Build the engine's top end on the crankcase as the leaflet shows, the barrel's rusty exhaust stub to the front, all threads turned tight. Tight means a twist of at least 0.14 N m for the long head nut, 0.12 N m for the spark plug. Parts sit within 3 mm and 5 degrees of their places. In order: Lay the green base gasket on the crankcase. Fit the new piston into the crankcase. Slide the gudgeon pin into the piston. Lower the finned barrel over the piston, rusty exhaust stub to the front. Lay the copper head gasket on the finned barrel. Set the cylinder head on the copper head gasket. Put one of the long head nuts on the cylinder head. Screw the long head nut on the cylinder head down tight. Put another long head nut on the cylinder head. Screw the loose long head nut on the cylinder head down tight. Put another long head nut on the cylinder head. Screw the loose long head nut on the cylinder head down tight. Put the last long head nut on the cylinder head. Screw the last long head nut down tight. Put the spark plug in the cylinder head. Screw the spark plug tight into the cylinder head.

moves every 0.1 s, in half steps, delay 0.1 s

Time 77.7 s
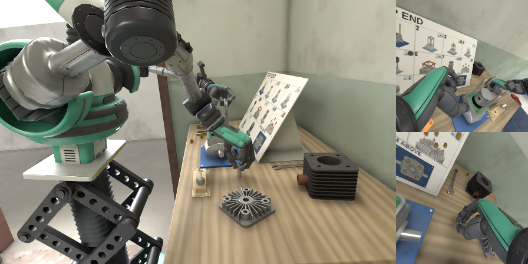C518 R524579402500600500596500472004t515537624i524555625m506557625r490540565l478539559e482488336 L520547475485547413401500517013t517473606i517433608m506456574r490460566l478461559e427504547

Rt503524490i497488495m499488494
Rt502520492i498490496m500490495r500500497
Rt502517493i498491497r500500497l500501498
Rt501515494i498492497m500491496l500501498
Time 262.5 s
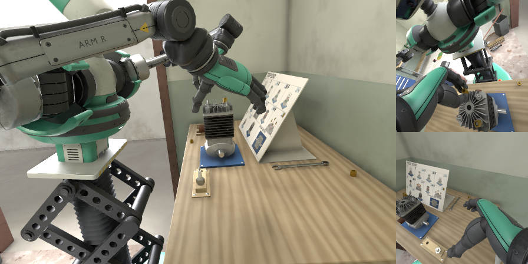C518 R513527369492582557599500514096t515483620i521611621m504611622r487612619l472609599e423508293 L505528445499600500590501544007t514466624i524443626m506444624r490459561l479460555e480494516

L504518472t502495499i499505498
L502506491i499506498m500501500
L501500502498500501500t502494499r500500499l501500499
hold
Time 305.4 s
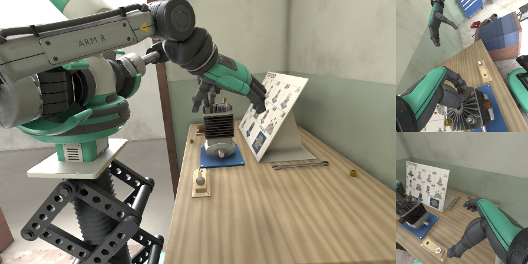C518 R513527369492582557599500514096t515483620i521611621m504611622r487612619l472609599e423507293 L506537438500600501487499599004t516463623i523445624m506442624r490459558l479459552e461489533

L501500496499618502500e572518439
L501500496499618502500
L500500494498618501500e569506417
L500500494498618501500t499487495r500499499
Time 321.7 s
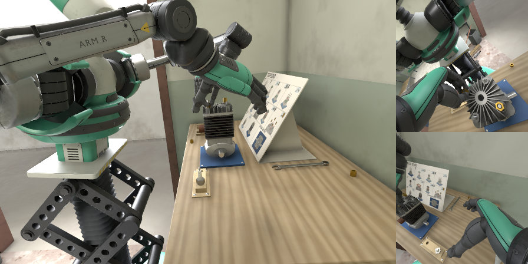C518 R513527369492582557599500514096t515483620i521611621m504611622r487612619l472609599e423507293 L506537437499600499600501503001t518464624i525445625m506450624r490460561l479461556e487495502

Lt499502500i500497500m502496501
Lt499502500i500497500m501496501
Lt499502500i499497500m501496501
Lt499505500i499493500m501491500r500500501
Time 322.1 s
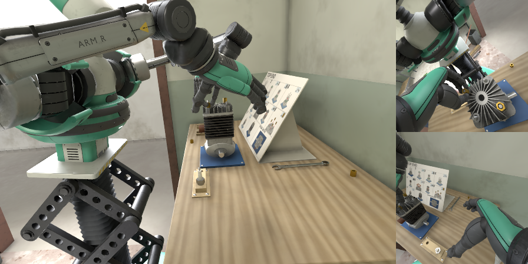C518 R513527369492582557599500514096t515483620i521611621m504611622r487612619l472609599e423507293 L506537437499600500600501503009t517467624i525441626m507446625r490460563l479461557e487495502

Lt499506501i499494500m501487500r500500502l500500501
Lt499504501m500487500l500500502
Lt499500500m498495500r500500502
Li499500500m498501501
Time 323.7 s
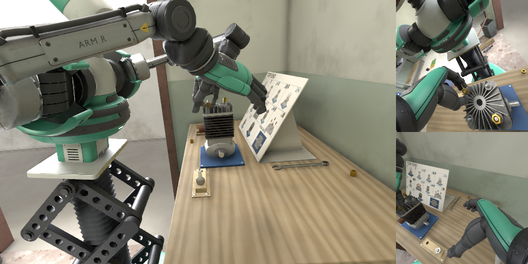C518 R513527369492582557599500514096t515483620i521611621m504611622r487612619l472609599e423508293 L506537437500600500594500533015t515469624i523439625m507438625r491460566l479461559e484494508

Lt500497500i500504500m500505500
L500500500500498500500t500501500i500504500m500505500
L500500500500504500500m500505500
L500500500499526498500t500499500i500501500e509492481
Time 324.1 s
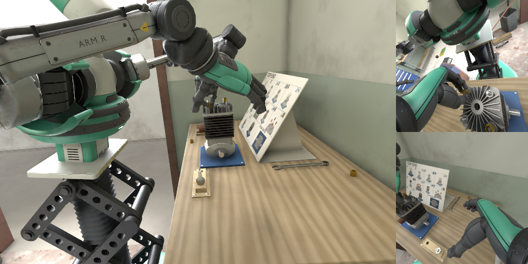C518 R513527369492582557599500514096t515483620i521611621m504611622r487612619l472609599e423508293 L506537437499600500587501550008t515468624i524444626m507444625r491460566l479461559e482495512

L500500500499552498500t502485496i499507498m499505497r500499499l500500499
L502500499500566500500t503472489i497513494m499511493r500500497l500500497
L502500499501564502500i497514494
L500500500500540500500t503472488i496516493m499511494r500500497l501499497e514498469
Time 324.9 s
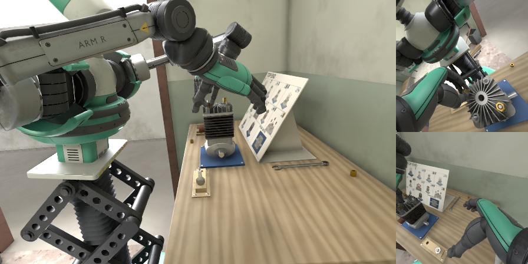C518 R513527369492582557599500514096t515483620i521611621m504611622r487612619l472609599e423508293 L506537437500600499600501503004t518465624i524443626m507448624r491460562l479460556e487494502

Lt499502500i500499500m500498500
Lt499502500i500498500m500497500
Lt499505499i500493499m500492500
Lt499505500i499494499m500488501r500500502l500500501
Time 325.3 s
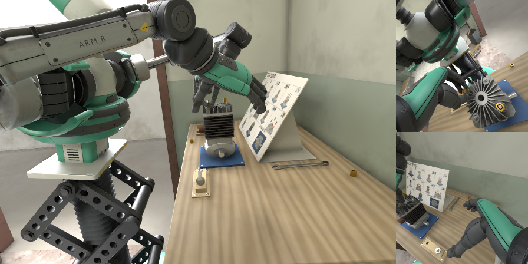C518 R513527369492582557599500514096t515483620i521611621m504611622r487612619l472609599e423508293 L506537437500600499600500503009t517467624i525441626m507446624r491460563l479460557e487494502

Lt499503500m500489501l500500502
Lt499500501m500496501
Li500501500
Li500501500
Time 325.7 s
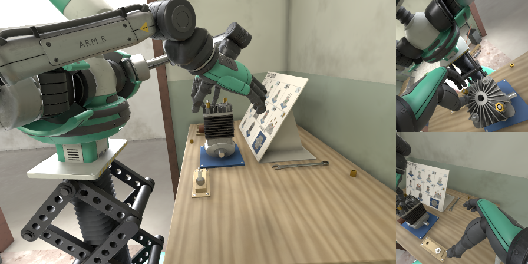C518 R513527369492582557599500514096t515483620i521611621m504611622r487612619l472609599e423508293 L506537437500600499600500503022t516472624i524435625m507434625r491460565l478460559e487494502

Lr499500501
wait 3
Ll501501501
hold
hold
L500486500
L500472500
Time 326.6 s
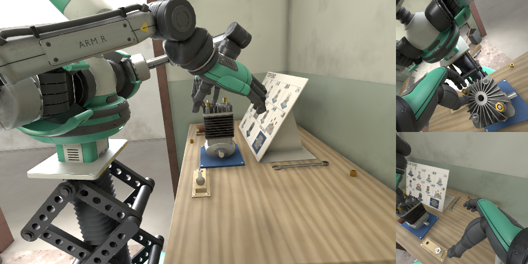C518 R513527369492582557599500514096t515483620i521611621m504611622r487612619l472609599e423508293 L506536437500600499600500503020t515471625i524436625m507435625r490460566l479461560e487494502

L498462501
L498460501
L500474500
L500490500
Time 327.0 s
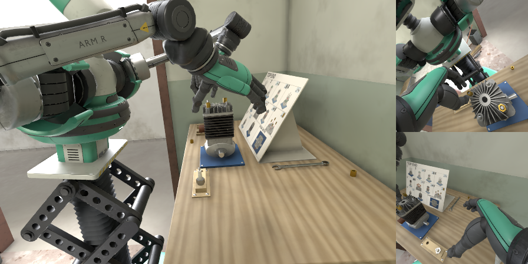C518 R513527369492582557599500514096t515483620i521611621m504611622r487612619l472609599e423508293 L506529437500600499600500504020t515471625i524436625m507435625r490460566l479461560e487492502

hold
hold
L488488531502504499500t500502500i500498501m499499500e487492525
L475478562502508499500e474490552
L463478586500510500500i500498500m500499500e463494572
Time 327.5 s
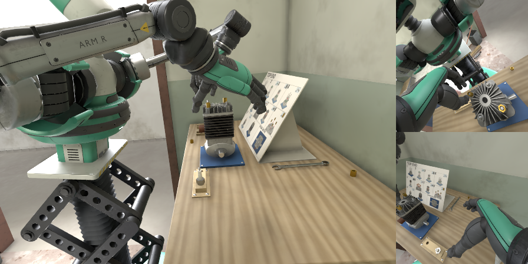C518 R513527369492582557599500514096t515483620i521611621m504611622r487612619l472609599e423508293 L505527441500600500600500502022t515472625i524435626m506435625r490460566l479461560e484490506

L460490596500510500500e454494576
L462512595500510500500e448496576
L463544586501512502500e449516574
L471570569501512502500e460532560
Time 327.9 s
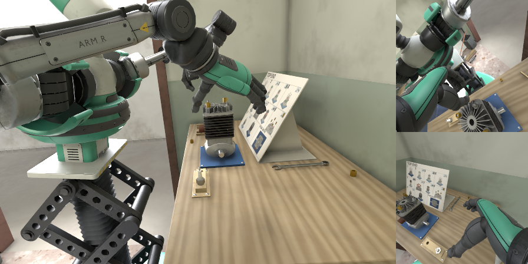C518 R513527369492582557599500514096t515483620i521611621m504611622r487612619l472609599e423508293 L498527458501600499600499495024t515473625i524434625m507434625r490460566l479461560e476490519

L477590555501510502500e471536544
L480600546501510502500
L483598543500510500500
L483598543502510499500
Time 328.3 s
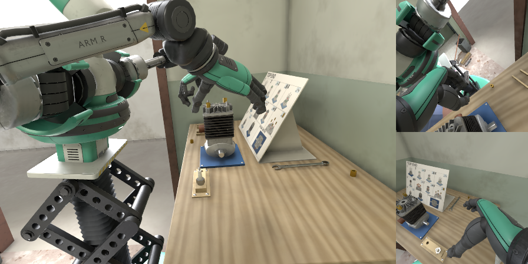C518 R513527369492582557599500514096t515483620i521611621m504611622r487612619l472609599e423508293 L492547471500600499599500486024t515473625i524433625m507434625r490460566l479461560e468500531

L481598541502510499500
L482596539500510500500e477530521
L484588536500508500500e480524516
L488570529500506500500
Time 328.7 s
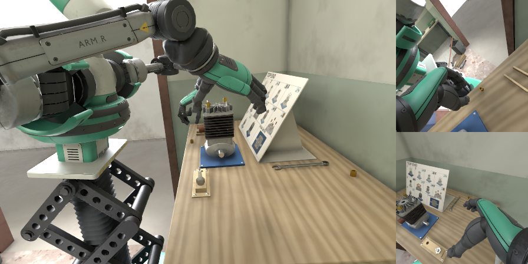C518 R513527369492582557599500514096t515483620i521611621m504611622r487612619l472609599e423508293 L489565479500600500598500480024t515473625i524433625m507434625r490460566l479461560e464506535

L490552522500504500500
L495528512
hold
hold
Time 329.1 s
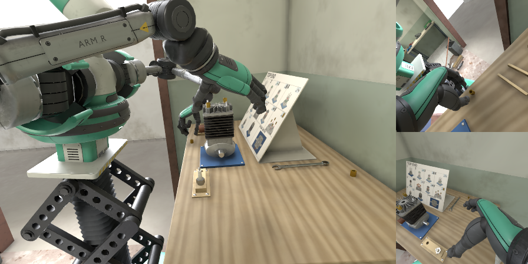C518 R513527369492582557599500514096t515483620i521611621m504611622r487612619l472609599e423507293 L486577484499600500597500477024t515473625i524433625m507434625r490460566l479461560e462509537

hold
hold
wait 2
L497518505
L496534507
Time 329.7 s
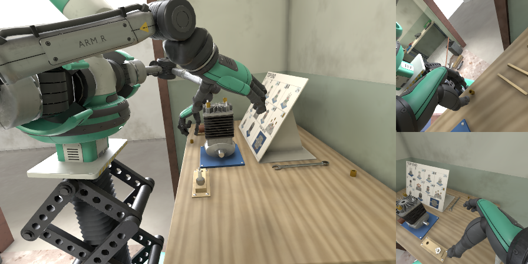C518 R513527369492582557599500514096t515483620i521611621m504611622r487612619l472609599e423507293 L486578484500600500597500477024t515473625i524433625m507434625r490460566l479461560e462510537

L497536505
L499528502
L500522500
L500520500
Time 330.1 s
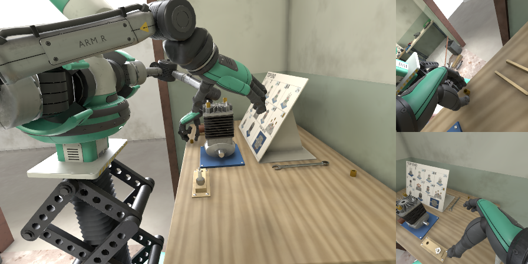C518 R513527369492582557599500514096t515483620i521611621m504611622r487612619l472609599e423507293 L486585485500600500597500477024t515473625i524433625m507434625r490460566l479461560e462512537

L500512500
hold
L498502501
hold
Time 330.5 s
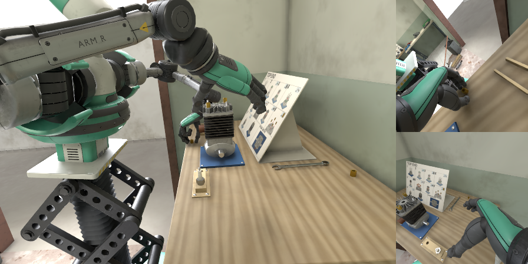C518 R513527369492582557599500514096t515483620i521611621m504611622r487612619l472609599e423507293 L486586485500600500597500477024t515473625i524433625m507434625r490460566l479461560e462512536

Lt500496500i500503500m500503500
Lt500494500i500508500m500505500
Lt500494500i500505500m500505500
Lt500493499i500505500m500506500
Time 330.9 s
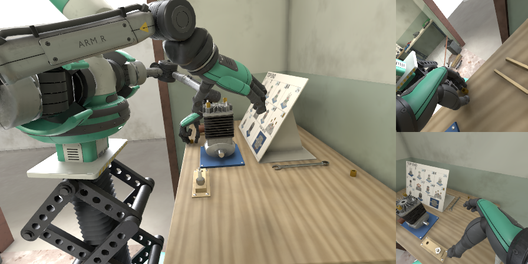C518 R513527369492582557599500514096t515483620i521611621m504611622r487612619l472609599e423507293 L486586485500600500597500477017t515471625i524439625m507438626r490460566l479461560e462512537

Lm500503500
Lt500489497i499505499m499504498r500499499l500500499
Lt502478492i498511496m499509495r500500497l500500497
Lt503472488i497515494m499513494l501500497
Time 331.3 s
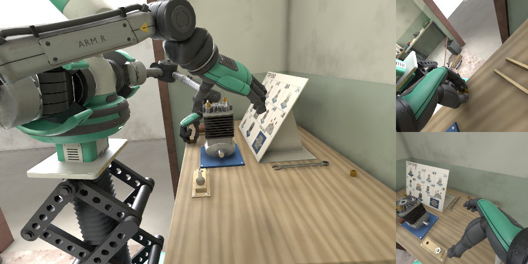C518 R513527369492582557599500514096t515483620i521611621m504611622r487612619l472609599e423507293 L486586485500600500597500477007t515464624i524442625m506443624r490460566l479461559e462512537

Lm500510495r500500497
Lt506478490i497517493m500505498r500500497l501499497
Lt507481492i498514495m500499501r500500497
Lt507485494i498512495m500498501r500500497l500500498
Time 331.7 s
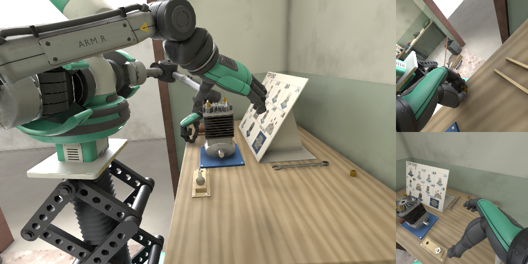C518 R513527369492582557599500514096t515483620i521611621m504611622r487612619l472609599e423507293 L486586485500600500597500477000t512459622i525441626m506451621r490460561l479460555e462513536

Lt507488496i497511496m500497502r500499497l500500498
L501500502t507493498i497509497m500496502l500500498
L500494500t506495499i497509497m500495502r500499497l500499498
L500486500t506496499i497508497l500499498
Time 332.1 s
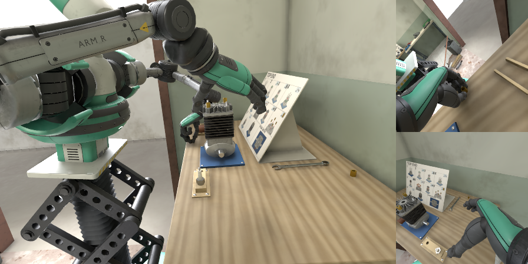C518 R513527369492582557599500514096t515483620i521611621m504611622r487612619l472609599e423507293 L486586485500600500597500477002t514461623i525440626m506447623r490459558l479460553e462512537

L500474500r500499498
L500466500t504494498i498511496m500499500l500499499
L500462500t503489496i498512496m500502499r500498499e493482506
L498462501t503486495m500505498e495482504
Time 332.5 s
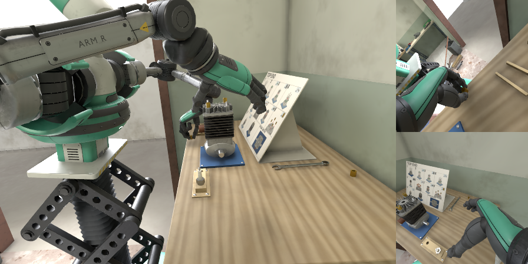C518 R513527369492582557599500514096t515483620i521611621m504611622r487612619l472609599e423507293 L486580485500600500597500477005t516463624i524441625m506445623r490459556l478459551e461511537

L499474502t503485494i498513495
L500490500t503484495i498514495
Lt504485495
Lt505487495i497513495m500500501
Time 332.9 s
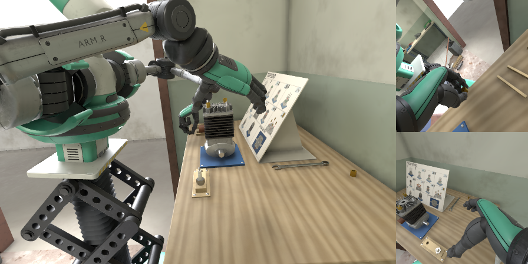C518 R513527369492582557599500514096t515483620i521611621m504611622r487612619l472609599e423508293 L486576485500600500597500477000t514460623i525441626m506449622r490457556l478459551e461509538

Lt505490497i496511496m500499501
Lt505493498i497510496m500498501
Lt505495499i497509497m500497501
Lt505496499i498508497m501496502
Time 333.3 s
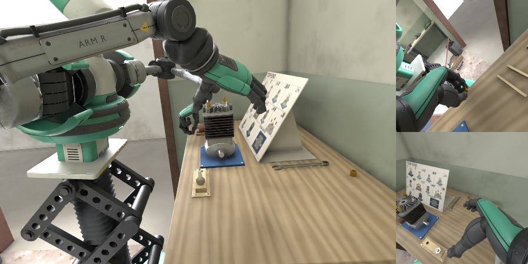C518 R513527369492582557599500514096t515483620i521611621m504611622r487612619l472609599e423508293 L486576485500600500597500477002t515462624i524441626m506448623r490457556l478459551e461509538

L502496499500498500500t503497499i498507498
L509472489500490500500t502497499r499500501
L516444476500480500500l501500501
L524422468500472500500i499507498r500500501
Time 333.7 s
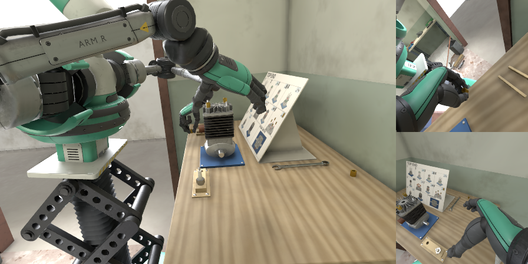C518 R513527369492582557599500514096t515483620i521611621m504611622r487612619l472609599e423508293 L488571483500600500599500484006t516464624i524441626m507445624r490457557l478459551e462507537

L528412462500468500500
L530406460500466500500t501494498m499500499e518466484
L530404460500466500500e518462482
L530404460500466500500e519466480
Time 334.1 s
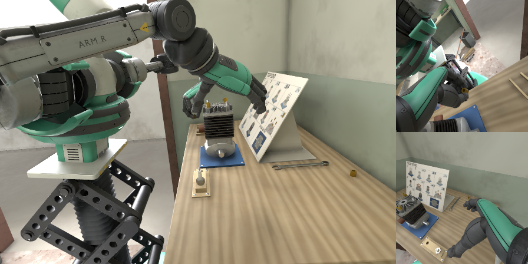C518 R513527369492582557599500514096t515483620i521611621m504611622r487612619l472609599e423508293 L493554475500600500600500505006t516464624i524442626m506445624r490457557l479459552e464503535

L529404458500466500500t502491497i498508497m500501499e520464477
L531408457500466500500t503488496i498510496m500503499r500500499e521466473
L534412454500466500500t503487496m500503499l500500499e521464471
L538428447500464500500t503486495i498511496m500503499
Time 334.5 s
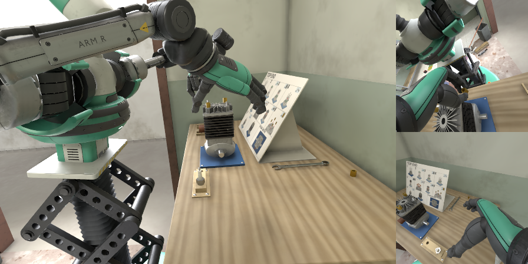C518 R513527369492582557599500514096t515483620i521611621m504611622r487612619l472609599e423508293 L500534467500600500596500529004t515464624i524442626m506446623r490457557l479459552e468495530

L544446439500462500500
L550470431500464500500t503487496
L556492423498464501500e538486447
L559514418498464499500t503489497m500501500e536492447
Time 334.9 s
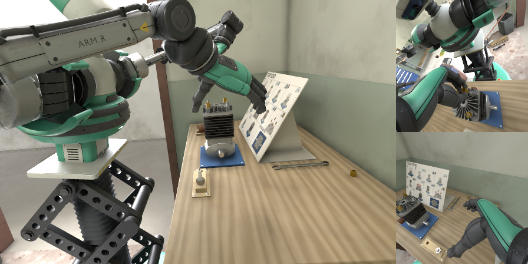C518 R513527369492582557599500514096t515483620i521611621m504611622r487612619l472609599e423508293 L511524451499600500583501556003t515463624i524441626m506448623r490457556l478459551e477489518

L558526420499468498500t503490497i498510497e533498448
L544536439499476498500t503491497i498509497m500499500
L530538460499484498500t503493498i498508497m500499501
L515526481499492498500t503495499m500498501
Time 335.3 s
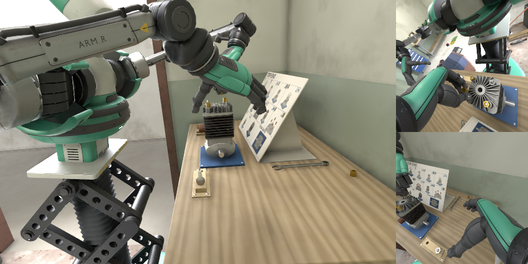C518 R513527369492582557599500514096t515483620i521611621m504611622r487612619l472609599e423508293 L521530438499600500571501571003t515463624i524441626m506447623r490457556l478459551e483490509

Lt503496499i499507498
hold
Lt502495499i499506498l500500501
Lt501496499r500500501
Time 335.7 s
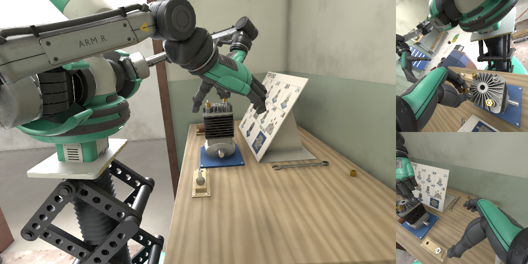C518 R513527369492582557599500514096t515483620i521611621m504611622r487612619l472609599e423508293 L522532437499600500570500572005t516464624i524442626m506445624r490457556l478459551e483491509

Li499505498m500499500l501500502
Lt501496499r500501502l501501502
hold
L500500500t502494498i499505498
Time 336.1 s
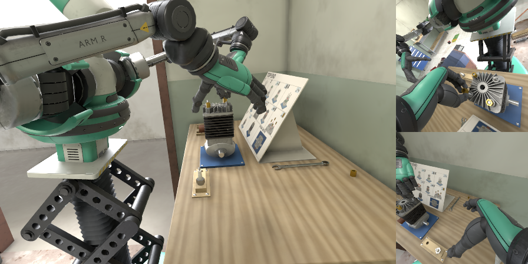C518 R513527369492582557599500514096t515483620i521611621m504611622r487612619l472609599e423508293 L522532437500600500570500571006t515465625i524442626m506445624r490458559l479460553e483491509

L505506503t502493498i499506498m500501500
L507512504t502492498m500502500r499499499l500499499
L505512503t502491497i498508497m500503499r499499498
L501508498l500499498
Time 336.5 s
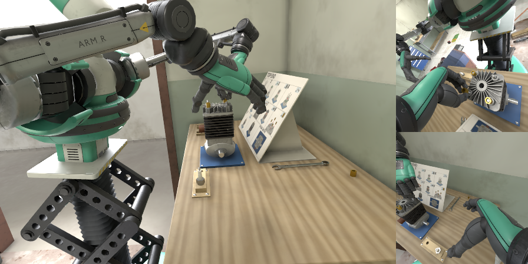C518 R513527369492582557599500514096t515483620i521611621m504611622r487612619l472609599e423508293 L523533437500600500570500571005t515464624i524442626m506446624r490458558l478459553e483492509

L501506496t502492498i498507498m500501500r500499498
L499506496t502493498i499507498
L499504498t502492498i499508498
L500504500t502493498i499507498
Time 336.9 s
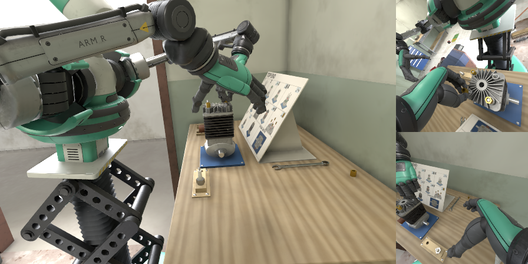C518 R513527369492582557599500514096t515483620i521611621m504611622r487612619l472609599e423508293 L523535437500600500570500571004t515464624i524442626m506446624r490457556l478458551e484492508

L500504500t502495499i499506498m500499500
L500504500t502497499i499505498r500501501l501500501
L500502500i499504498m500498500r500501503l501501502
Lt501498500i499503499r500501504l501501503
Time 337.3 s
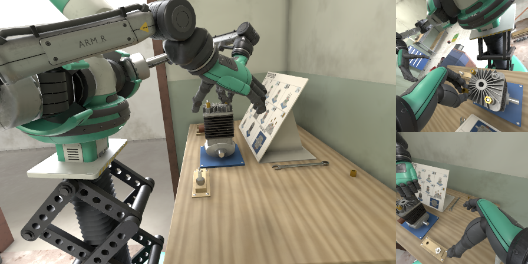C518 R513527369492582557599500514096t515483620i521611621m504611622r487612619l472609599e423508293 L523536437500600500570500571006t515465624i524442626m506445624r490458557l479459552e484493508

Lt501496499i499504499r500501503l500501503
Lt502492497i498506498m500502499l500500501
Li498507498r500500498l500500499
Lt502493498l500499498
